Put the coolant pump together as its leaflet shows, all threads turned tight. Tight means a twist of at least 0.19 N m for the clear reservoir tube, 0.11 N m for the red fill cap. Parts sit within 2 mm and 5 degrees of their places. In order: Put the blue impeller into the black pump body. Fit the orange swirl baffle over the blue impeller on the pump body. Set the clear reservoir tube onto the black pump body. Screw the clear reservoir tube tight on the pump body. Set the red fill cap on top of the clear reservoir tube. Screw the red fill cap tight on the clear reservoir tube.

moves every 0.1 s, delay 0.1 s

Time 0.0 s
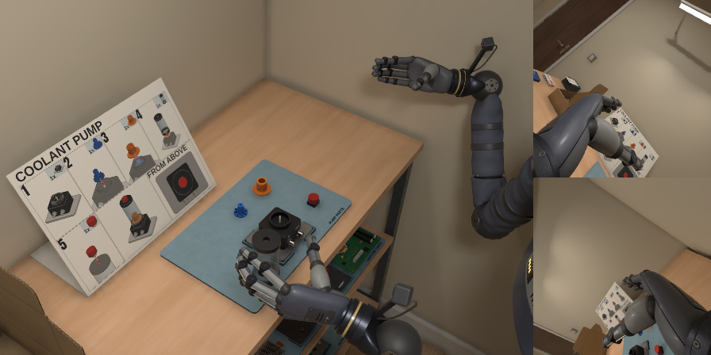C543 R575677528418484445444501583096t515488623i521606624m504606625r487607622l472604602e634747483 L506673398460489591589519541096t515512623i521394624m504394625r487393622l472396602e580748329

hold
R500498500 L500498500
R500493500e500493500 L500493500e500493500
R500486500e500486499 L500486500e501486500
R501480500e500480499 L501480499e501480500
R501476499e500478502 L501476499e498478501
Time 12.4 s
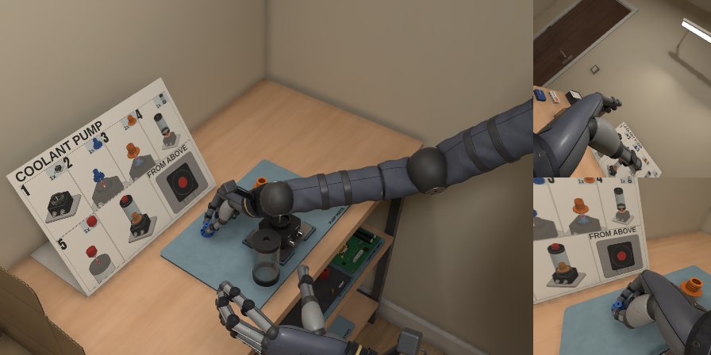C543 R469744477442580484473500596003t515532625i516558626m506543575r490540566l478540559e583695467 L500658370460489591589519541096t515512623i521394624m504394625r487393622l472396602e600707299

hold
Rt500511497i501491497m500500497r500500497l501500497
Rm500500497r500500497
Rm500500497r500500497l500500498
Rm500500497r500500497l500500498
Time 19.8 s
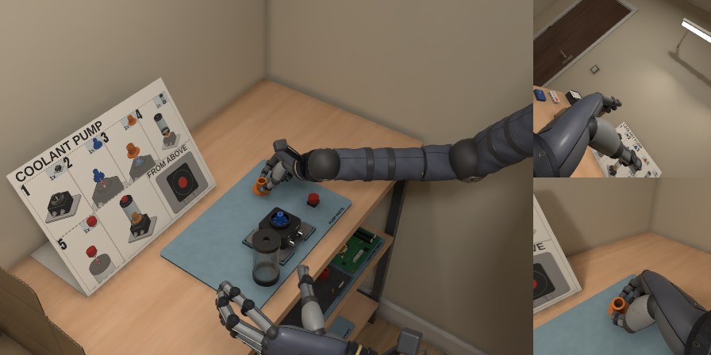C543 R500743511440580499498500600014t515526624i515568625m506543574r490540566l479539559e611704486 L500658370460489591589519541096t515512623i521394624m504394625r487393622l472396602e600707299

Rt500503500i500495500
Rt500501500i500498500
Rt501505498i501495498m500500498r500500498l500500499
Rt501508498i501493498m500500497r500500497l501500497
Ri501493498m500500497r500500497
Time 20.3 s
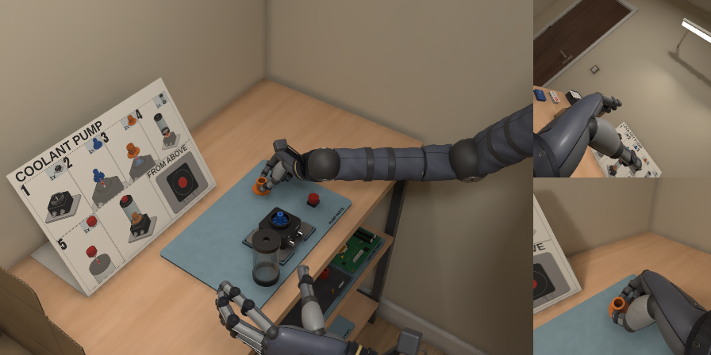C543 R500743511440580499498500600011t515528624i516565625m506543573r490540565l479539559e610704486 L500658370460489591589519541096t515512623i521394624m504394625r487393622l472396602e600707299

Rt501508498i501492498m500500497r500500497l501501497
Rt500508498m500500497r500500497
Rm500500497r500500497l500500498
Rm500500497r500500497l500500498
hold
R500497500m500500497r500501497l500501498
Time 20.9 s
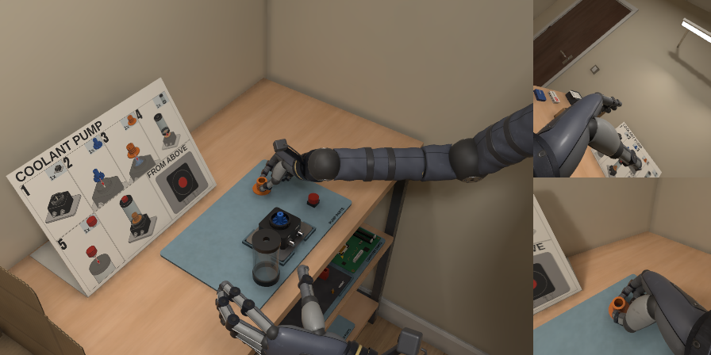C543 R500743511440580499498500600010t515529624i516565625m507543568r490540561l479540555e611704486 L500658370460489591589519541096t515512623i521394624m504394625r487393622l472396602e600707299

R500491500
R502482493m500500497l500501498
R506473480t501507499m500501498r500501499e505501502
R509469468500499500500
R510470461500498500500
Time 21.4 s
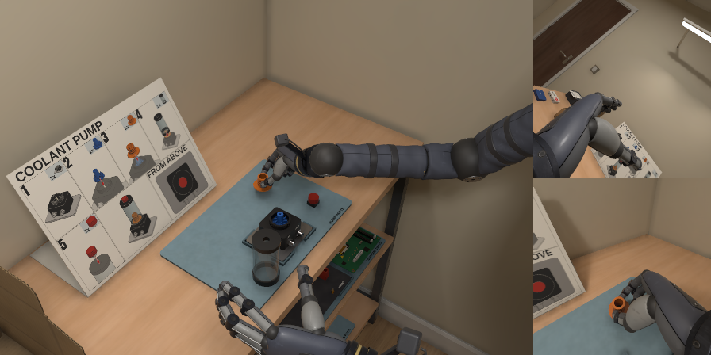C543 R501736508440580499498500600010t515529624i516564625m507544564r490541557l478541552e611704486 L500658371460489591589519541096t515512623i521394624m504394625r487393622l472396602e600707299

R511472457500497500500t501508498m500501499r499501499
R511474455501497500500
R511479456e499505488
R511483459500498500500
R509489466
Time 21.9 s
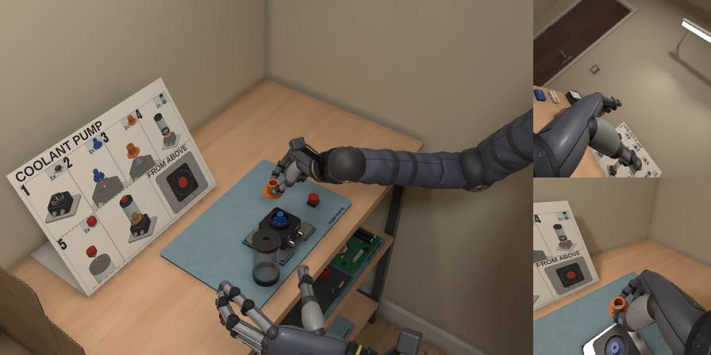C543 R507722485440580497495499600011t515529624i516564625m507545563r490542556l478541551e613707481 L500658370460489591589519541096t515512623i521394624m504394625r487393622l472396602e600707299

R507497473
R504502482500499500500
R502503491
R501503497
hold
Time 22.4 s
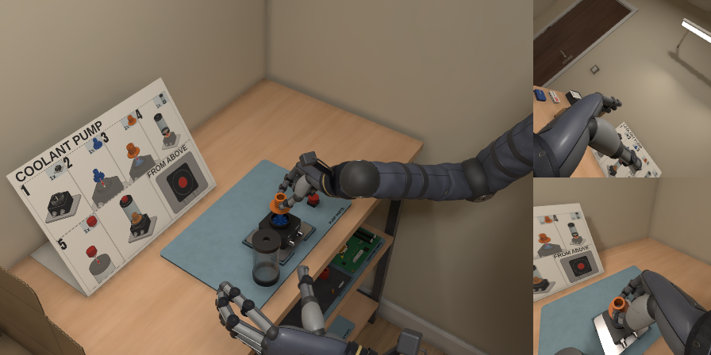C543 R510720473440580496493499600011t515529624i516564625m507545563r490542556l478541551e613709476 L500658370460489591589519541096t515512623i521394624m504394625r487393622l472396602e600707299

hold
hold
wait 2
R499503501499500500500
R499506501
R500511500499500500500
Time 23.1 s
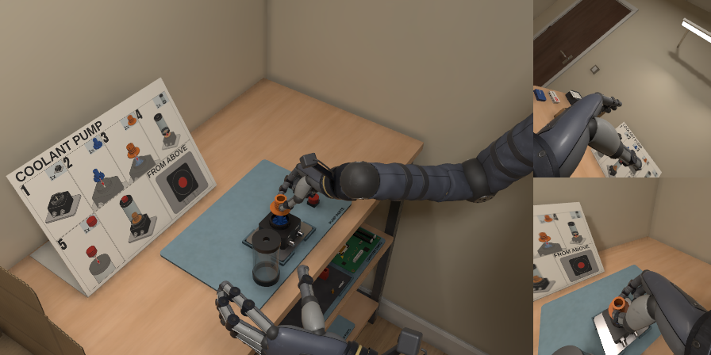C543 R510721473440580496492499600011t515529624i516564625m507545563r490542556l478541551e613709476 L500658370460489591589519541096t515512623i521394624m504394625r487393622l472396602e600707299

R500514500
R500514500
R501512500e503500502
R501509500
R500507501
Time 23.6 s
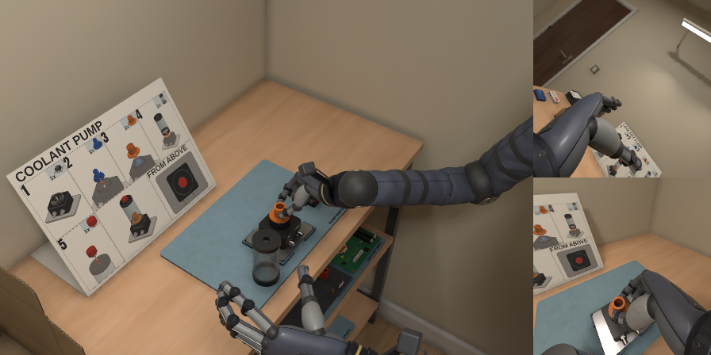C543 R510727473440580495493501600011t515529624i516564625m507545563r490542556l478541551e615710475 L500658370460489591589519541096t515512623i521394624m504394625r487393622l472396602e600707299

hold
R500501500
hold
hold
R500500500500498500500t501504499i500496499
R500499500500496500500t499500500i500499500
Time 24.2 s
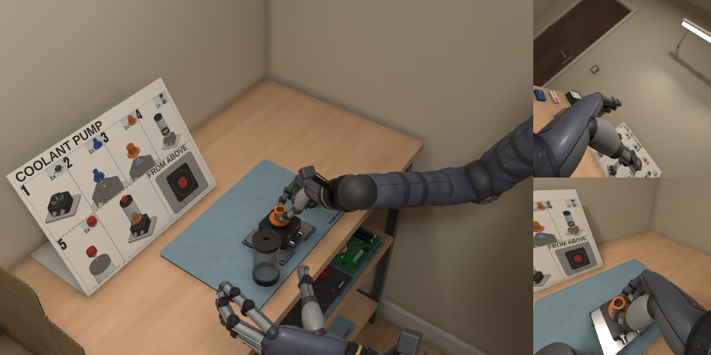C543 R510729473440580495492501600011t515529624i516564625m507545563r490542556l478541551e616710475 L500658370460489591589519541096t515512623i521394624m504394625r487393622l472396602e600707299

Rt500499500i500502500
Rt500497500i500503500
R500500500500499500500t500496500i500504500
R500499500t501500500i500499500m500500501r500500501
R500491500t500493500i500507500m500499505r500498503l500499504
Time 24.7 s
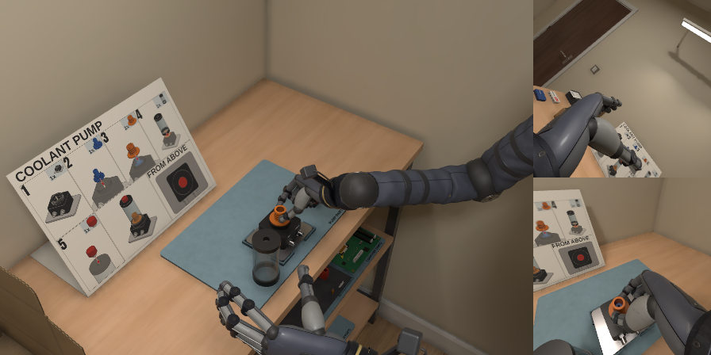C543 R510729473440580493489501599015t515526624i515567625m507545563r490542556l478541551e617710477 L500658370460489591589519541096t515512623i521394624m504394625r487393622l472396602e600707299

R500482500500499500500t500485500i500516500m500499506r500498506l500499503
R499479497500494498500t500485500m500500506r500499504l500498506
R498481493501488496500m500500506r500500503l501499504
R498486491501484494500m500499505r500500502l501499504
R498490492502483494500r500500502e495490518
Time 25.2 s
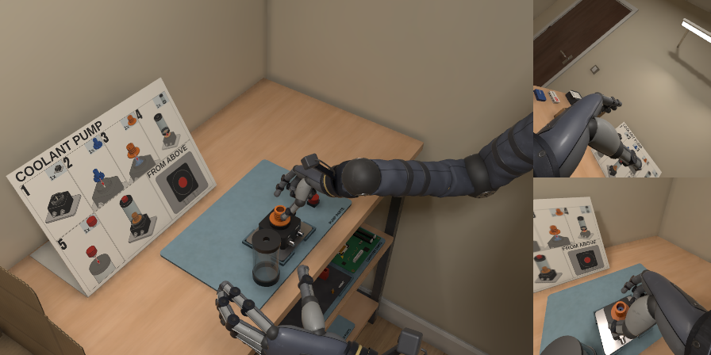C543 R510722472442581489482501598037t515511624i515583625m507544569r490540562l478539556e615708479 L500658370460489591589519541096t515512623i521394624m504394625r487393622l472396602e600707299

R498492492502483494500r500500502
R498493492502482494500m499500501r500500502
R498493492503482495500r500500502
R498494492503482495500m500500501
R498495492503482495500
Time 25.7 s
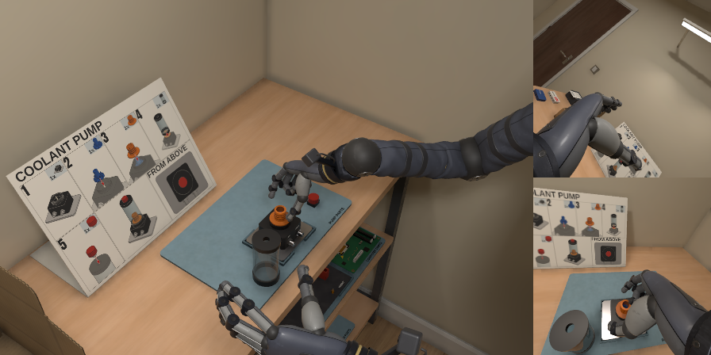C543 R509718467457587476453501588039t515509624i515584625m506543574r490540565l479539559e612703487 L500658370460489591589519541096t515512623i521394624m504394625r487393622l472396602e600707299

R498495492504482495500
R498495492504483496500
R498495491504482496500
R498496492505482496500
R498496492505482496500e490487511
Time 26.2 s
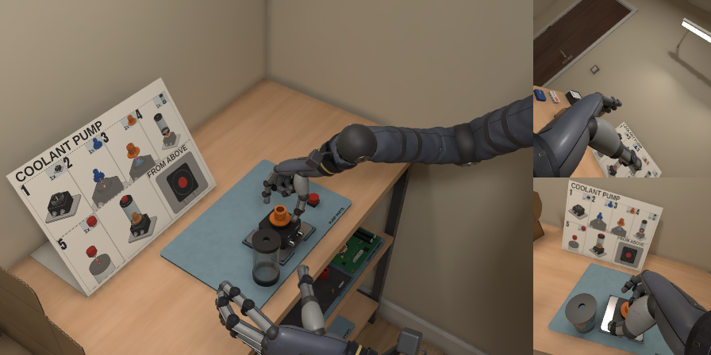C543 R509715462473592471427500568039t515509624i515584625m506543574r490540566l479539559e609698493 L500658370460489591589519541096t515512623i521394624m504394625r487393622l472396602e600707299

R498496491505482496500e490487510
R498496491506482497500
R498496490506482498500
R498496490506482498500
R498496491506482498500
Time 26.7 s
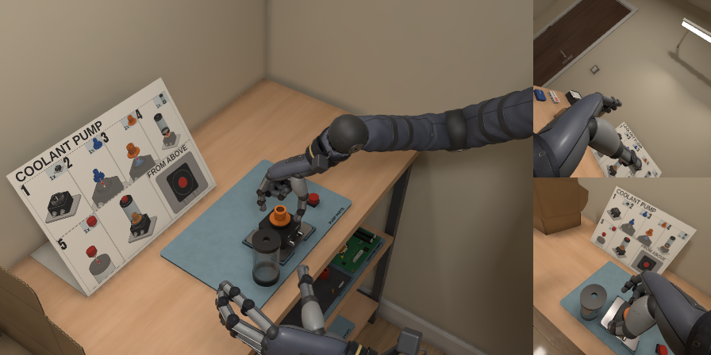C543 R508713457490596476407500537039t515509624i515584625m506543574r490540566l479539559e603692497 L500658370460489591589519541096t515512623i521394624m504394625r487393622l472396602e600707299

R498497491505482499500
R499497490505483499500
R499497490506483499500
R499497489506482500500
R499497489506482501500
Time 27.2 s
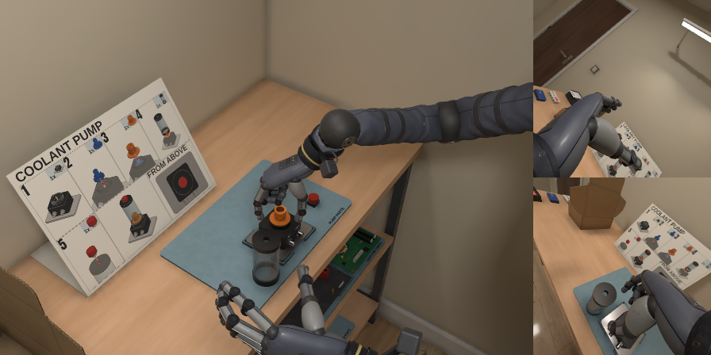C543 R508712452500599485400500505039t515509624i515584625m506543574r490540566l479539559e599688499 L500658370460489591589519541096t515512623i521394624m504394625r487393622l472396602e600707299

R499498488506483501500
R499497487506483501500
R499499486505483501500
R499500485505485501500
R499502486504489501500
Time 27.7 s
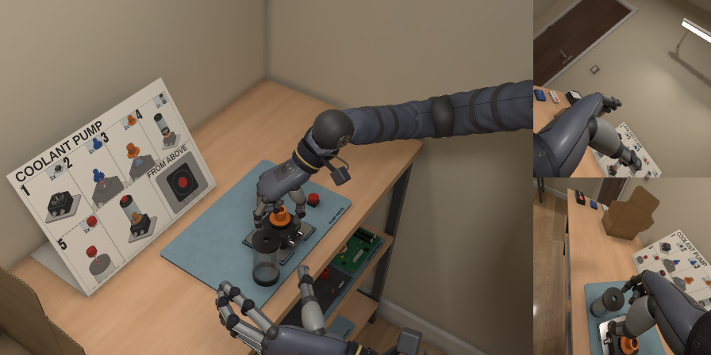C543 R507710446501600496404500473039t515509624i515584625m506543574r490540566l479539559e594684498 L500658370460489591589519541096t515512623i521394624m504394625r487393622l472396602e600707299

R499502490502493501500
R500503494
hold
R500500500500500500500
hold
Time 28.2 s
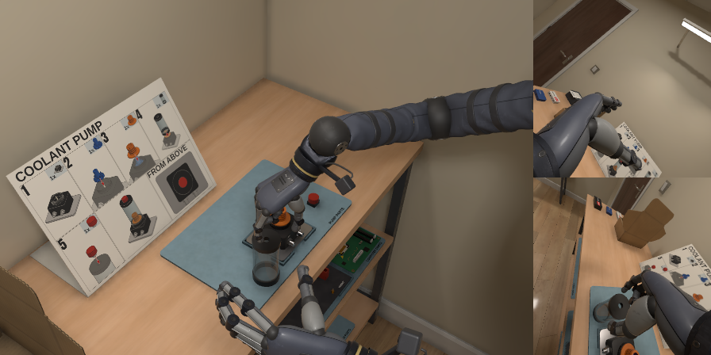C543 R507712442500600500408500462039t515509624i515584625m506543574r490540566l479539559e592684496 L500658370460489591589519541096t515512623i521394624m504394625r487393622l472396602e600707299

R500500500
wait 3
Rt500499500i500501500
Rt500495501i502507501m499501511
Rt500487501i505514501m498515535
Rt500483499i506518499m499537546
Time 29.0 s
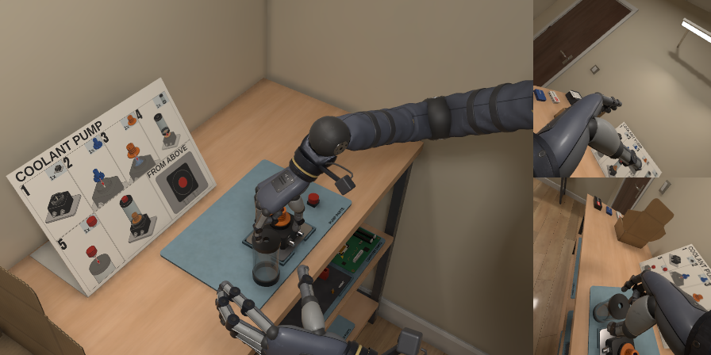C543 R507712442500600500408500462045t515506625i516589626m506543582r490540566l479539559e592684496 L500658370460489591589519541096t515512623i521394624m504394625r487393622l472396602e600707299

Rt500485498i506512498m501557536
Rt500491498i504507498m502542516
Rm501526502
Rm500511499
hold
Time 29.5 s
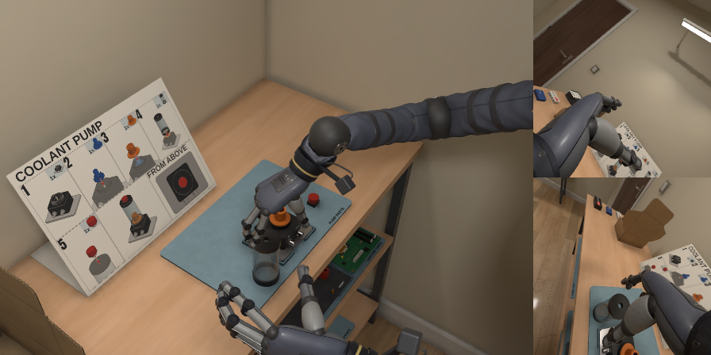C543 R507712442500600500408500462096t515488623i523603625m506602626r490540566l479539559e592684497 L500658370460489591589519541096t515512623i521394624m504394625r487393622l472396602e600707299

R495503502t500508501i500493500m500490499
R487509506t500511501i500489500m500488500
R484514508t500514501i500489500m500488500
R488516506t500511500i500496500
R493517503t500505500i500495500m500495500
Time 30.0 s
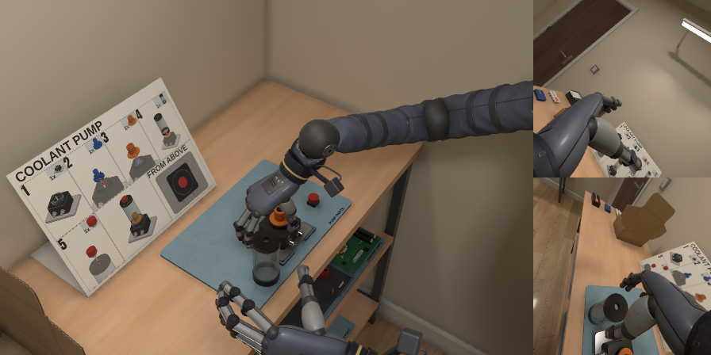C543 R502716444501600500408501462076t515501624i523592625m506592625r490540566l479539559e590684495 L500658370460489591589519541096t515512623i521394624m504394625r487393622l472396602e600707299

R498517501t500502500i500498500m500499500
R500516500t500507500i500495500m500496500r500500499l500500499
R500513500t500505500i500495500m500495500r500500501l500500501
R500509500t500504500r500500501
Rt500504500i500496500m500495500
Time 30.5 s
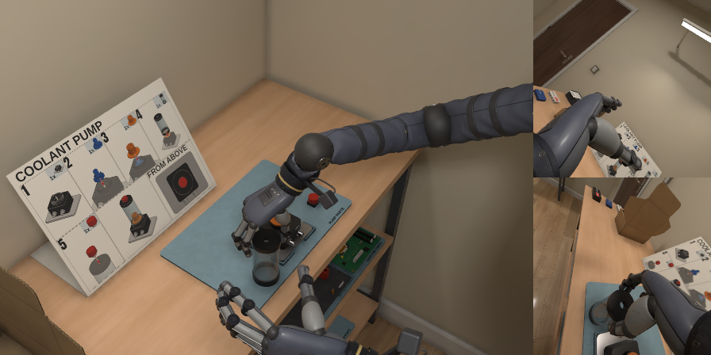C543 R501724445500600500408500462061t515509624i523585625m506586625r490540566l478539559e591686493 L500658370460489591589519541096t515512623i521394624m504394625r487393622l472396602e600707299

Ri500495500m500495500
Rt500504500m500495500
Rt500498500i500495500m500495500
Ri500495500m500495500
Ri500495500m501500500
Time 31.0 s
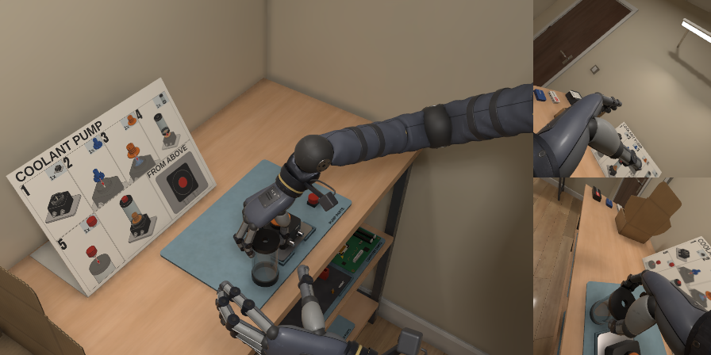C543 R501724445500600500408500462053t515511624i523579626m506579625r490540566l478539560e592687493 L500658370460489591589519541096t515512623i521394624m504394625r487393622l472396602e600707299

Ri500495500
Rt500505500i500498500m500498500r500500499l500500499
Rt501514499i500495499m500492499r500500497l501500498
Rt501522497i499491498m499489497l501500497
Rt501523497i499489498m500490497r500500497
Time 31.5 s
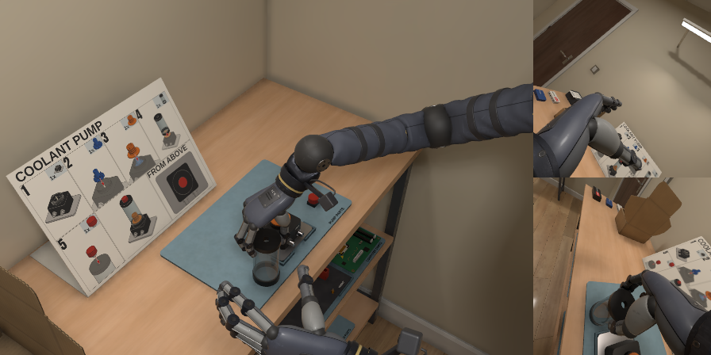C543 R501724445500600500408500462050t515511624i524576626m506577625r490540565l478539559e591687493 L500658370460489591589519541096t515512623i521394624m504394625r487393622l472396602e600707299

R500500500t501524496i499488498m500488497r500500497l501500497
R500497500r500500497
R500491500i499488498r500500497l501501498
R500481501500497501500r500500497l500500498
R501474503500492500500
R502471505500488500500r500501497l500500498
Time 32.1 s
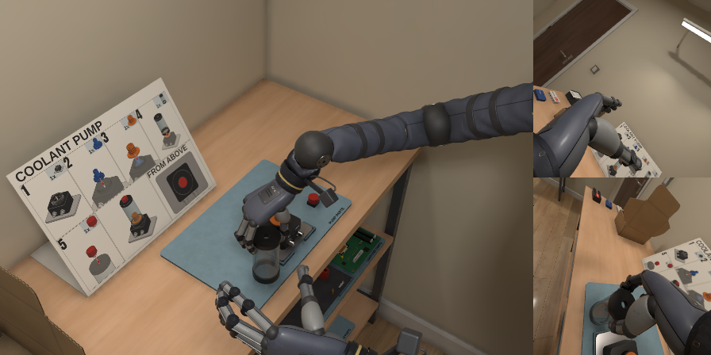C543 R501721445500600500408500460048t515512624i524575625m507576625r490540560l479539554e591685494 L500658370460489591589519541096t515512623i521394624m504394625r487393622l472396602e600707299

R502472506500485500500
R502476508500483500500
R503479510500483500500r500501499l500501499
R503482511500483499500
R504483512500482499500
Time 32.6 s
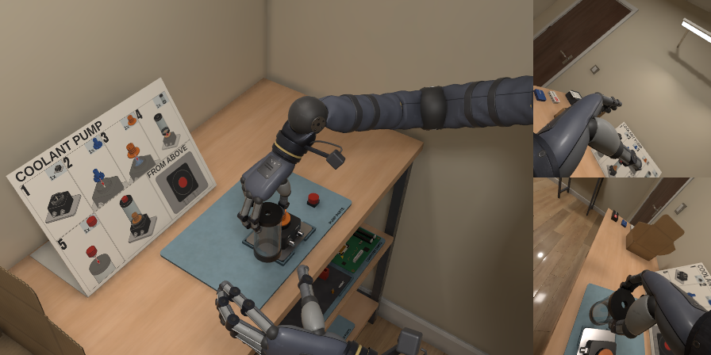C543 R502708448500600501422500437048t515512624i524575625m507576625r490541557l479540552e588678499 L500658370460489591589519541096t515512623i521394624m504394625r487393622l472396602e600707299

R504485514500482500500t502523496r499501499l500501499
R504485515499482500500
R505487516499482500500
R505488517500482500500
R505490518501482500500
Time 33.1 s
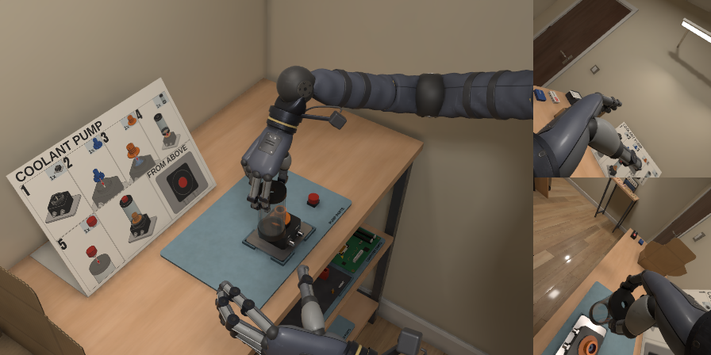C543 R504700455500600500444500417048t515512624i524575625m507576625r490542556l478541551e586672501 L500658370460489591589519541096t515512623i521394624m504394625r487393622l472396602e600707299

R505491519500482500500
R506495520500483500500
R507498522500484500500
R507502521501486499500
R505507519501489499500e499492503
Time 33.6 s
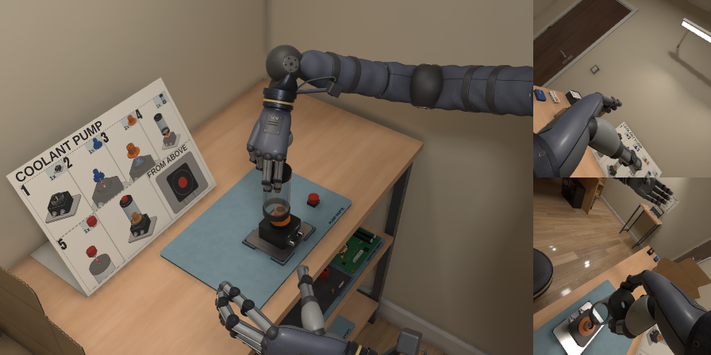C543 R507696465500600500474500404048t515512624i524575625m507576625r490542556l478541551e584667502 L500658370460489591589519541096t515512623i521394624m504394625r487393622l472396602e600707299

R504510513500493500500e500497502
R502508507500497500500e501500501
R501504501
R500501500
hold
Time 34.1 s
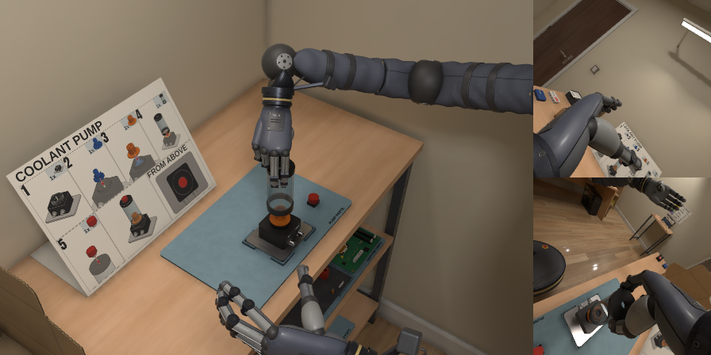C543 R509700472500600500488500401048t515512624i524575625m507576625r490542556l478541551e584666503 L500658371460489591589519541096t515512623i521394624m504394625r487393622l472396602e600707299

hold
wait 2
R501502500
R502505499500499501500
R502510500
R501513500
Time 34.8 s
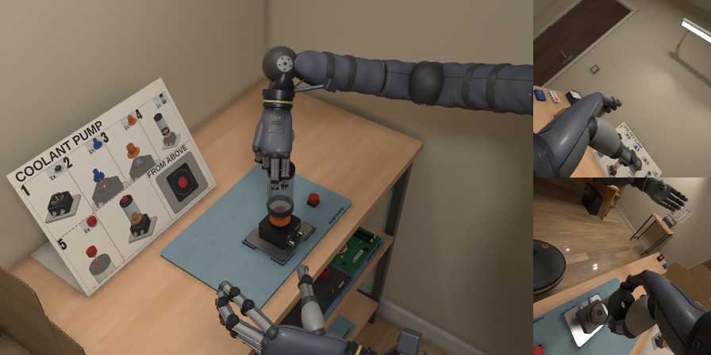C543 R509702472499600500489500401048t515512624i524575625m507576625r490542556l478541551e585667503 L500658370460489591589519541096t515512623i521394624m504394625r487393622l472396602e600707299

R500515500
R500515500
R500513500
R501509500
R501506500
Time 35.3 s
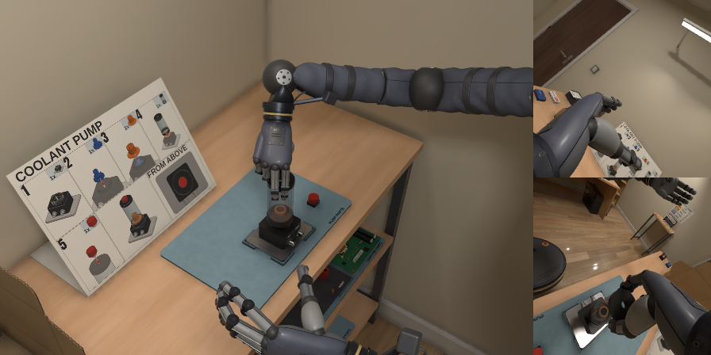C543 R509709472500600500488500401048t515512624i524575625m507576625r490542556l478541551e586670502 L500658370460489591589519541096t515512623i521394624m504394625r487393622l472396602e600707299

R500504500
R500502500
hold
hold
R500501500500522500500
R499501501500544500500
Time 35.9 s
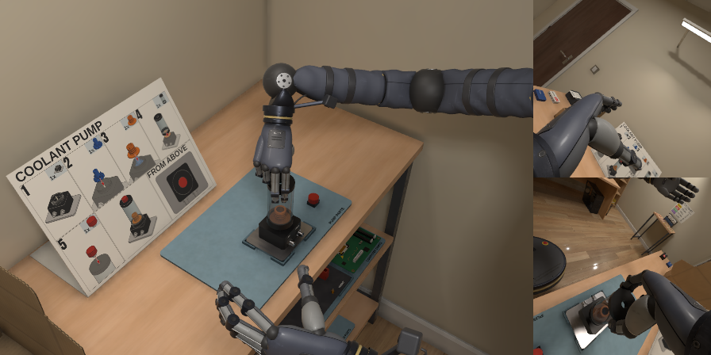C543 R509711472499600500488500401048t516512624i524575625m507576625r490542556l478541551e586670502 L500658370460489591589519541096t515512623i521394624m504394625r487393622l472396602e600707299

R500500501500553500500
R500500501500553500500
R499501501500552501500t503523497r500501500l500501500e526517505
R500501501500551501500
R500500501500552500500
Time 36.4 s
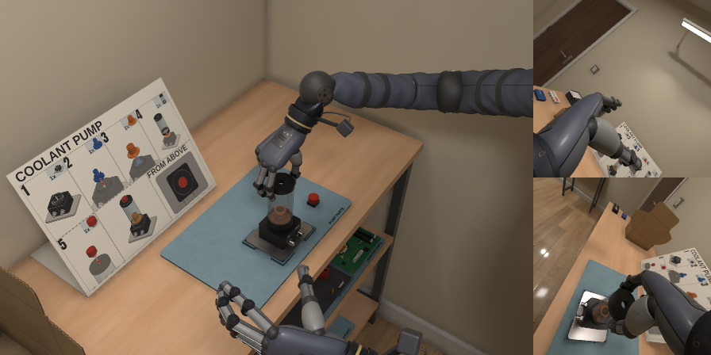C543 R509711472500600501416501445048t515512624i524575625m507576625r490542556l478542551e602678509 L500658370460489591589519541096t515512623i521394624m504394625r487393622l472396602e600707299

R500500501500554500500
R500500501500555500500
R500500501500554500500
R501500500500554500500e474513468
R501500500501553500500
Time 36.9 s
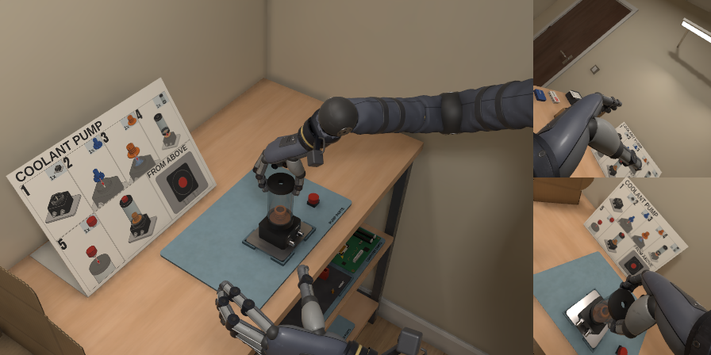C543 R508711473500600500404500529048t516512624i524575625m507576625r490543556l478542551e600686501 L500658370460489591589519541096t515512623i521394624m504394625r487393622l472396602e600707299

R501500500501541500500
R500500499501524499500
R500500499501514499500
R501500499500511499500
R501500499500511500500
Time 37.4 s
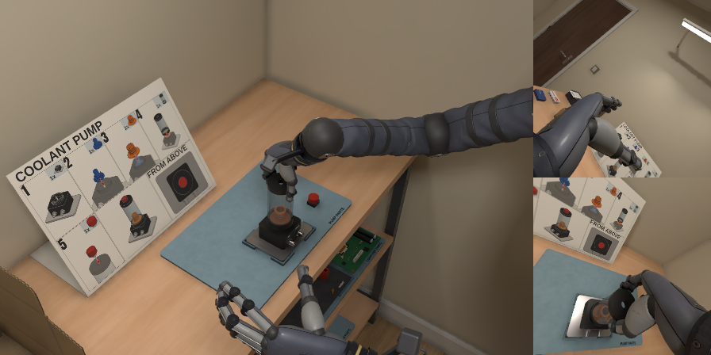C543 R509711473500600500447500585048t515512624i524575625m507576625r490543556l478542551e590689488 L500658370460489591589519541096t515512623i521394624m504394625r487393622l472396602e600707299

R500500499500511500500e493498493
R500500499500511500500
R500500499500511500500
R497498495500509501500e487479510
R499499497500512500500e481453530
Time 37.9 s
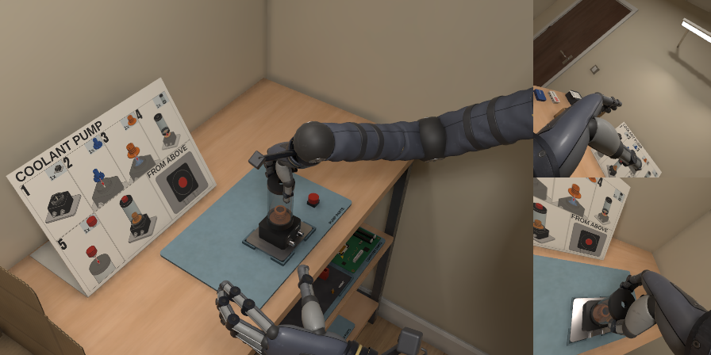C543 R509711473499600500466500594048t516512624i524575625m507576625r490543556l478542551e586689484 L500658371460489591589519541096t515512623i521394624m504394625r487393622l472396602e600707299

R502501500500521499500e475440528
R502501501499529499500e472442512
R501500500499532499500t504519497i498489498m499489497e473449499
R501500500500525499500t501508499i499495499m500495499e481464495
R500500500500515499500t499500500i500501500m500501500
